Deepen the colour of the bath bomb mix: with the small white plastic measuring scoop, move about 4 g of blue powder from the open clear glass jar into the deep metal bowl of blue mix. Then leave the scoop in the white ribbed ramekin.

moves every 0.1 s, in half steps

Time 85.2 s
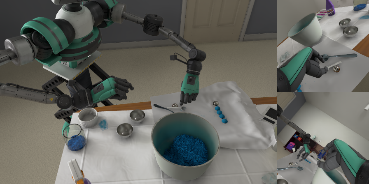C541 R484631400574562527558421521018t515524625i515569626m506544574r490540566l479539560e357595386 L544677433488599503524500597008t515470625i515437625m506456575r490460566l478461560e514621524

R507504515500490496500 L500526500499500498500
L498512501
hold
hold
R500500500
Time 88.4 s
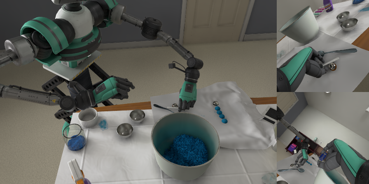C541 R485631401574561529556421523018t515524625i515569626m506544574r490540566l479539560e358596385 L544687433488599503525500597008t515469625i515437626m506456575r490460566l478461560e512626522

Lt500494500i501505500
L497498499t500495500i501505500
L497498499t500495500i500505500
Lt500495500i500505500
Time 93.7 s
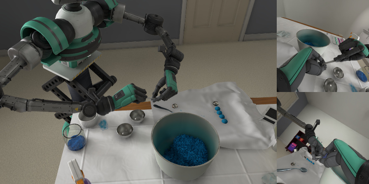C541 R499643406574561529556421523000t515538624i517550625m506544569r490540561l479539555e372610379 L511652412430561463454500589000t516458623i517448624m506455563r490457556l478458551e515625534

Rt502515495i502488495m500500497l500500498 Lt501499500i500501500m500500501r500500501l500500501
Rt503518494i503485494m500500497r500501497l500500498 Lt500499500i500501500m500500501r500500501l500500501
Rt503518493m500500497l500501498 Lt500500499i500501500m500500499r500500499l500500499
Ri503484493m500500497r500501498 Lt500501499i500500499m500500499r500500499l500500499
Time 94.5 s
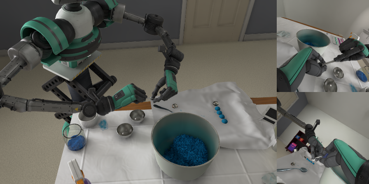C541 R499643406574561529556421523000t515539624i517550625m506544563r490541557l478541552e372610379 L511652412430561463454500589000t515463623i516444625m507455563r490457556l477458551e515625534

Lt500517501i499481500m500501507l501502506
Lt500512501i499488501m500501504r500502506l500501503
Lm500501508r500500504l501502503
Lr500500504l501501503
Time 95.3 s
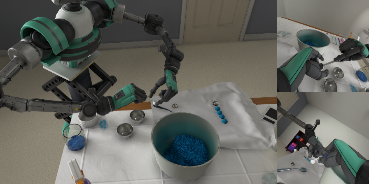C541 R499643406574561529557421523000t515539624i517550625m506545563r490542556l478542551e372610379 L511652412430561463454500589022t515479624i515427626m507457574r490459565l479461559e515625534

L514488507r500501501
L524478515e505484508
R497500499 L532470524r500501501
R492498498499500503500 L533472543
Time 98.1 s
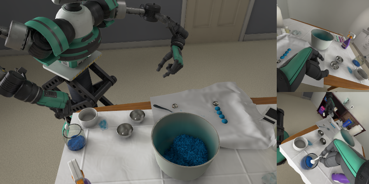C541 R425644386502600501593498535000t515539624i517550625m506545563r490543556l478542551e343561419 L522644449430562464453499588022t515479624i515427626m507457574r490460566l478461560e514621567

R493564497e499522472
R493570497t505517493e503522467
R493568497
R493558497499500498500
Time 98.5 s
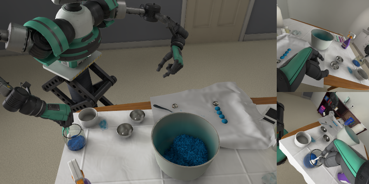C541 R423659385503600501593497535000t516539624i517550625m506545563r490543556l478542551e343566413 L522644448430562464453499588022t515479624i515427626m507457574r490460566l478461560e514621567

R494546499
R498534501
R502524503502500499500
R508514505502500496500
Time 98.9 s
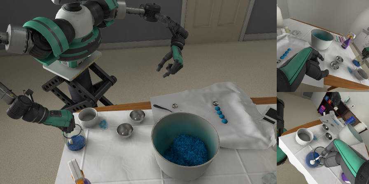C541 R424666386504600502593495535000t516539624i517550625m506545563r490543556l478542551e344569408 L522644448430562464453499588022t515479624i515427626m507457574r490460566l478461560e514621567

R514506503502500492500
R516502506502500489500
R516500506504500488500
R513498506504500488500
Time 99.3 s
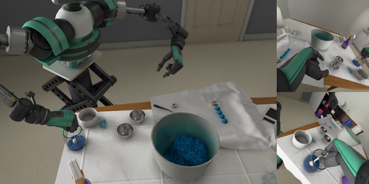C541 R427667387512599504593487535000t516540624i517550625m506545563r490543556l478542551e343573407 L522644448430562464453499588022t515479624i515427626m507457574r490460566l478461560e514621567

R512498504506500487500
R509500503506500484500
R505500504507500481500
R498500501508500479500
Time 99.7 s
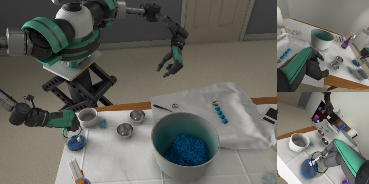C541 R429666388525597509590474534000t516540624i517550625m506545563r490543556l478542551e340578407 L522644448430562464453499589022t515479624i515427626m507457574r490460566l478461560e514621567

R492498498510500475500
R484494494510500472500
R479492492512500471500
R475490490513500468500
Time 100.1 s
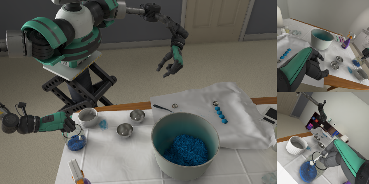C541 R426665387545588517582452531000t516540624i517550625m506545563r490543556l478542551e335586411 L522644448430562464453499588022t515479624i515427626m507457574r490460566l478461560e514621567

R475486490514500467500
R472484490514500467500
R472486490513500468500
R472486490512500466500t504516494
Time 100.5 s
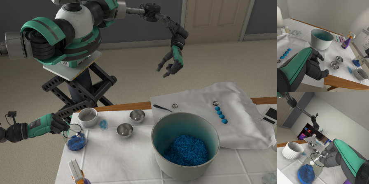C541 R421661385565572524567431525000t516540624i517550625m506545563r490543556l478542551e332594413 L522644448430562464453499588022t515479624i515427626m507457574r490460566l478461560e514621567

R472484490513500465500
R472480490516500466500e497538499
R475478490514500467500e499538498
R477476491513500465500e501534497
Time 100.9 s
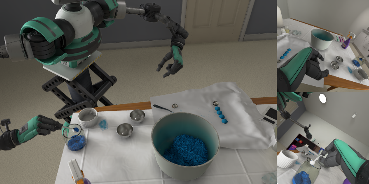C541 R416656382581550530547413517000t516540624i517550625m506545563r490543556l478542551e331601413 L522644448430562464453499588022t515479624i515427626m507457574r490460566l478461560e514621567

R481474493512500466500e502530496
R487478494510500475500e502524496
R491484497508498483500
R494492499505498490500
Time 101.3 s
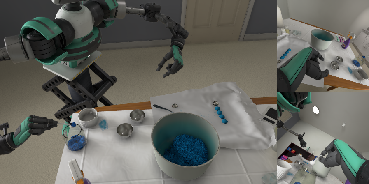C541 R413651381588533533531406512000t516540624i517550625m506545563r490543556l478542551e331606413 L522644448430562464453499588022t515479624i515427626m507457574r490460566l478461560e514621567

R498498501
hold
hold
hold
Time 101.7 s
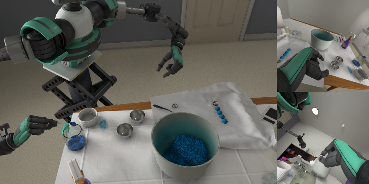C541 R413651382589532534530405511000t516540624i517550625m506545563r490543556l478542551e331607412 L522644448430562464453499588022t515479624i515427626m507457574r490460566l478461560e514621567

R511490498500502500500
R526480495500506500500
R542466492501508497500
R556456488501510494500
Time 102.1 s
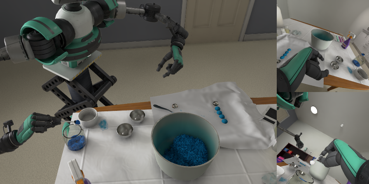C541 R420646380590531530529405510000t516540624i517550625m506545563r490543556l478542551e331606413 L522644448430562464453499588022t515479624i515427626m507457574r490460566l478461560e514621567

R567448486501512494500e498506504
R570446486501514494500
R572448487500514496500
R580454487500516496500
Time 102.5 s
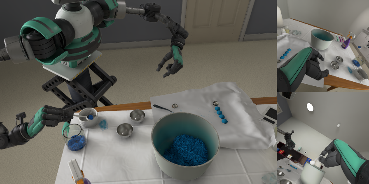C541 R435635377594528522527404507000t516540624i517550625m506545563r490543556l478542551e332607412 L522644448430562464453499589022t515479624i515427626m507457574r490460566l478461560e514621567

R589464491501518497500
R597474492501518497500e519528474
R603482494499518498500
R606484494497520499500t503516494
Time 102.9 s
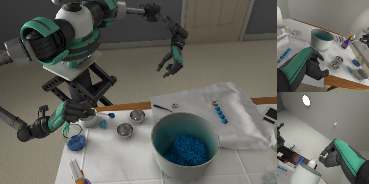C541 R457629374596526510526404503000t516540624i517550625m506545563r490543556l478542551e336612405 L522644448430562464453499589022t515479624i515427626m507457574r490460566l478461560e514622567

R606484494498520501500
R604486495496520500500
R605490497488518503500e563500438
R604496500480516506500e576472430
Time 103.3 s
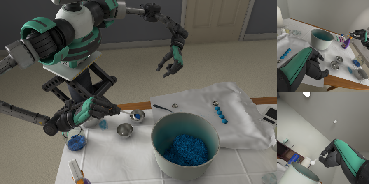C541 R479627373596528497528404505000t516540624i517550625m506545563r490543556l478542551e347615394 L522644448430562464453499588022t515479624i515427626m507457574r490460566l478461560e514621567

R603504501469512508500e588456429
R599510503457508511500e592458439
R588516508443502515500
R573518510434494519500
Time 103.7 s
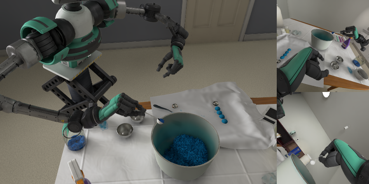C541 R499629373593533483537414535000t516540624i517550625m506545563r490543556l478542551e366607381 L522644448430562464453499588022t515479624i515427626m507457574r490460566l478461560e514621567

R551520513424486522500
R532522513417482527500
R521524510417480527500
R518522510424478525500
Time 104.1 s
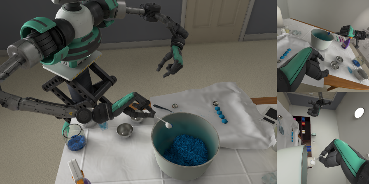C541 R506634376589537474542457580000t516540624i517550625m506545563r490543556l478542551e374604378 L522644448430562464453499588022t515479624i515427626m507457574r490460566l478461560e514621567

R514526507426480526500
R510524505425478524500
R505522504424472525500
R500520500421470529500
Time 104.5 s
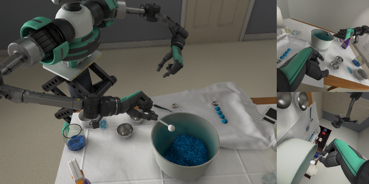C541 R508639377587537468528514595000t516540624i517550625m506545563r490543556l478542551e379597377 L522644448430562464453499588022t515479624i515427626m507457574r490460566l478461560e514621567

R495520496416466532500e535454499
R493518493410462534500e533464500
R492518491408460535500e537482498
R494512490413462534500e536494496
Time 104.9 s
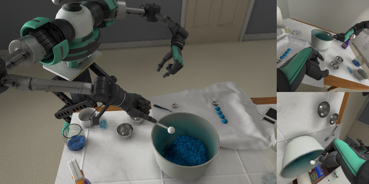C541 R507643376587538468494573568000t516540624i517550625m506545563r490543556l478542551e386590376 L522644448430562464453499589022t515479624i515427626m507457574r490460566l478461560e514621567

R496508491434472526500e528502496
R497502492458482515500e519508497
R498502497479492509500
hold
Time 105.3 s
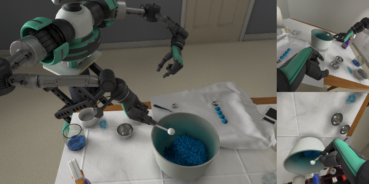C541 R506644374586538467479587544000t516540624i517550625m506545563r490543556l478542551e390591376 L522644448430562464453499589022t515479624i515427626m507457574r490460566l478461560e514622567

hold
R498500501500500500500
R499498503503500498500
R499496503516506495500e488518496
R498492504534512490500
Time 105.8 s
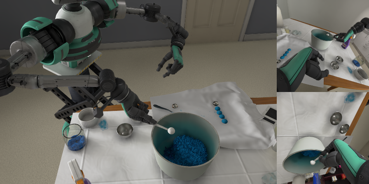C541 R506644375587538467481585549000t516540624i517550625m506545563r490543556l478542551e390592376 L522644449430562464453499588022t515479624i515427626m507457574r490460566l478461560e514621567

R497486507559522481500
R498478508580530473500
R497474507592536469500
R497472507595536467500
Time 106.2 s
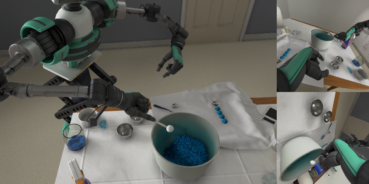C541 R506640376587540471507549587000t516540624i517550625m506545563r490543556l478542551e382599376 L522644448430562464453499588022t515479624i515427626m507457574r490460566l478461560e514621567

R495470503597538469500
R490468499595540475500
R480462499594540487500
R469460496592540498500
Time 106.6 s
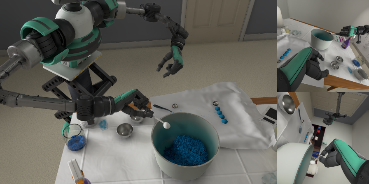C541 R503633376586544475537479590000t516540624i517550625m506545563r490543556l478542551e373604378 L522644448430562464453499588022t515479624i515427626m507457574r490460566l478461560e514621567

R461460492591538508500
R458460486590536514500
R457466480589536517500
R454474477585534517500
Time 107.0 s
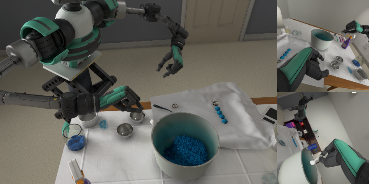C541 R494626374576564489561436546000t516540624i517550625m506545563r490543556l478542551e362605382 L522644448430562464453499589022t515479624i515427626m507457574r490460566l478461560e514621567

R448484481571528518500e451502524
R437492491552518521500e451498531
R426498503527506523500
R419504514506496525500
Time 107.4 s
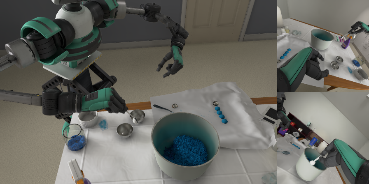C541 R480624373565576506575435511000t516540624i517550625m506545563r490543556l478542551e352604389 L522644448430562464453499589022t515479624i515427626m507457574r490460566l478461560e514621567

R418508520497492525500
R417510522496490527500
R417512522494488528500e458490541
R418512524494488528500e460494542
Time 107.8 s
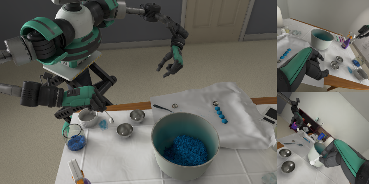C541 R462627377549587507585450518000t516540624i517550625m506545563r490543556l478542551e342601398 L522644448430562464453499589022t515479624i515427626m507457574r490460566l478461560e514621567

R418512524496488527500
R416514525496488527500
R416514525493488526500
R419516526493488526500e471490544
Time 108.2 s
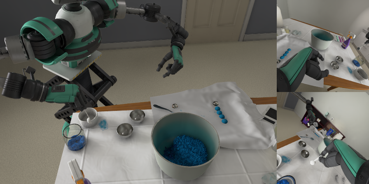C541 R443631382531595506591468526000t516540624i517550625m506545563r490543556l478542551e334598408 L522644448430562464453499589022t515479624i515427626m507457574r490460566l478461560e514621567

R419516526496488527500e474492545
R424518525496488527500e478498540
R441526523494490528500e485496529
R461528520495492525500e494488513
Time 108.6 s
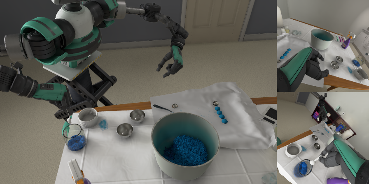C541 R427635387512599503593487533000t516540624i517550625m506545563r490543556l478542551e329597417 L522644448430562464453499589022t515479624i515427626m507457574r490460566l478461560e514621567

R483528514496496519500e502486499
R500520507496498512500
R502512503
hold
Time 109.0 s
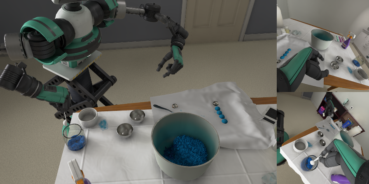C541 R425640389502600500593498536000t516540624i517550625m506545563r490543556l478542551e330595417 L522644448430562464453499588022t515479624i515427626m507457574r490460566l478461560e514621567

hold
R501500502
R501514502t503515494i503482492
R499530503
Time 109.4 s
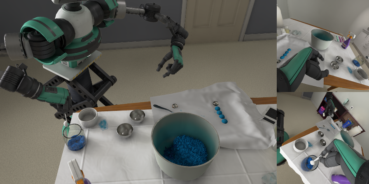C541 R425642389502600500593498536000t516539624i517550625m506545563r490543556l478542551e330595417 L522644448430562464453499589022t515479624i515427626m507457574r490460566l478461560e514621567

R498550504
R497566507e501502502
R497572507502500499500e501504497
R497570507e501504494
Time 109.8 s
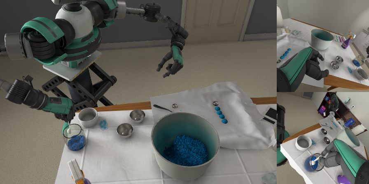C541 R425656391503600502593497536000t516539624i517550625m506545563r490543556l478542551e330595417 L522644448430562464453499588022t515479624i515427626m507457574r490460566l478461560e514621567

R496558505
R498546504
R498532501499500498500
R501522502500500496500
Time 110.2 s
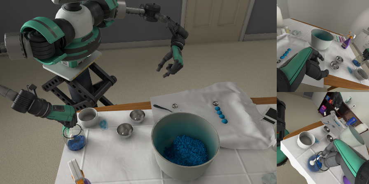C541 R424666391504600501593496536000t516539624i517550625m506545563r490543556l478542551e330595415 L522644448430562464453499588022t515479624i515427626m507457574r490460566l478461560e514621567

R507512503502500492500
R511504502505500490500
R513498501506500487500
R512498500506500484500
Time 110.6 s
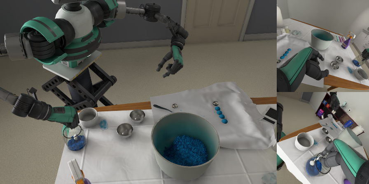C541 R427666392512599505593487535000t516539624i517550625m506545563r490543556l478542551e330597415 L522644448430562464453499588022t515479624i515427626m507457574r490460566l478461560e514621567

R511500498507500481500e494530509
R507500496507500481500e493532512
R503498493509500480500e491534515
R496498491509500477500
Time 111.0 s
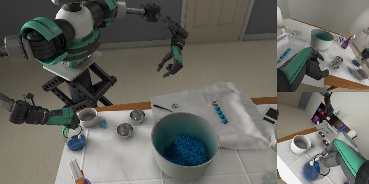C541 R429666391527596511590471534000t516539624i517550625m506545563r490543556l478542551e329604417 L522644448430562464453499589022t515479624i515427626m507457574r490460566l478461560e514622567

R489494490510500472500
R480490491512500471500
R475488490513500468500e492534529
R472486490514500467500e493522523
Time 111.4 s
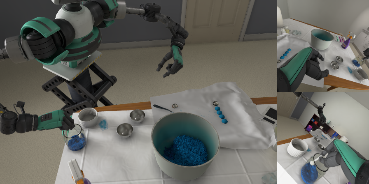C541 R425664389548586518580449531000t516539624i517550625m506545563r490543556l478542551e327612423 L522644449430562464453499588022t515479624i515427626m507457574r490460566l478461560e514621567

R472484490513500465500e497512514
R472484490513500465500e499504506
R471484488513500465500e501498497
R470482486513500465500e502496492
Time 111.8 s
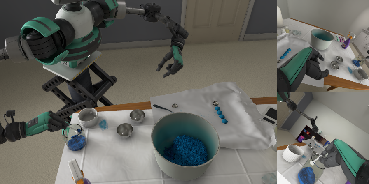C541 R420659386568568526564427524000t516539624i517550625m506545563r490543556l478542551e326613425 L522644448430562464453499588022t515479624i515427626m507457574r490460566l478461560e514621567

R471478488515500464500e505496485
R474476488515500464500e505494482
R476474489515500464500e508492476
R480472491514500467500e510492472
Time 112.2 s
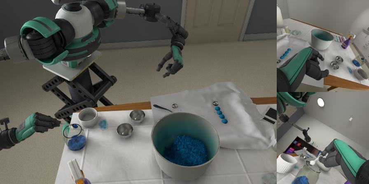C541 R414653384584545531542410516000t516539624i517550625m506545563r490543556l478542551e327612421 L522644448430562464453499588022t515479624i515427626m507457574r490460566l478461560e514621567

R484478494512500474500
R491484497507500481500
R494490499503498491500
R498498501502498496500
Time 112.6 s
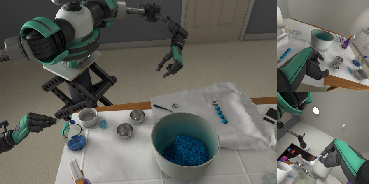C541 R412650383588533534531406512000t516539624i517550625m506545563r490543556l478542551e328613420 L522644448430562464453499589022t515479624i515427626m507457574r490460566l478461560e514621567

R500500500
hold
hold
hold
hold
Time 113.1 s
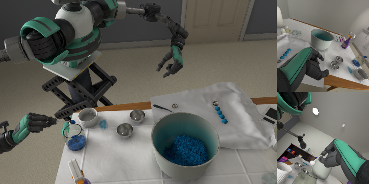C541 R413650383588532534530405511000t516539624i517550625m506545563r490543556l478542551e329613419 L522644448430562464453499588022t515479624i515427626m507457574r490460566l478461560e514621567

hold
hold
hold
R511492498500502500500
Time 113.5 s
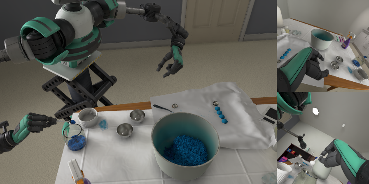C541 R413650383588533534530405511000t516539624i517550625m506545563r490543556l478542551e329613419 L522644448430562464453499588022t515479624i515427626m507457574r490460566l478461560e514621567

R526482495499504498500
R546468490501508497500
R560458486502512496500
R567450483501514494500
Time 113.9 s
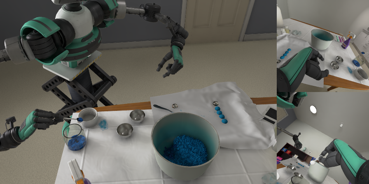C541 R423642381591530528529405509000t516539624i517550625m506545562r490543556l478542551e329612418 L522644448430562464453499588022t515479624i515427626m507457574r490460566l478461560e514621567

R572448482500514493500e506514491
R577452484501514494500t502515495e509518487
R583458485501516494500e513518480
R592468488500518496500e516522473
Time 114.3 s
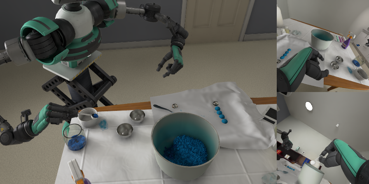C541 R440632377595526519526404505000t515539624i517550625m506545562r490543556l478542551e331615415 L522644448430562464453499588022t515479624i515427626m507457574r490460566l478461560e514621567

R599476491499518498500e523528469
R603482494500520500500e529532464
R604484492500520500500e536536460
R606484494497520499500
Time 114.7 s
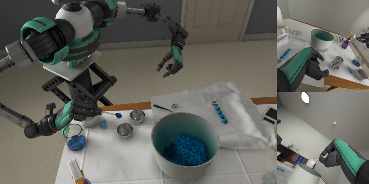C541 R463628375596526507526403501000t515539624i517550625m506545563r490543556l478542551e338622407 L522644448430562464453499588022t515479624i515427626m507457574r490460566l478461560e514621567

R603486494496520500500
R593490497489516502500
R583494499483512504500e551504450
R578500500477510505500e559446429
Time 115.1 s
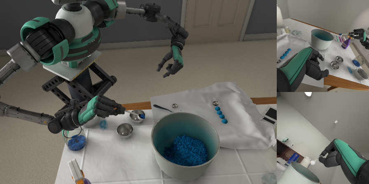C541 R482627374596528495528404507000t515539624i517550625m506545562r490543556l478542551e349626396 L522644448430562464453499588022t515479624i515427626m507457574r490460566l478461560e514621567

R588508500468510509500e580402413
R592514503454506513500e594398421
R583516506440500517500
R565518513429490522500
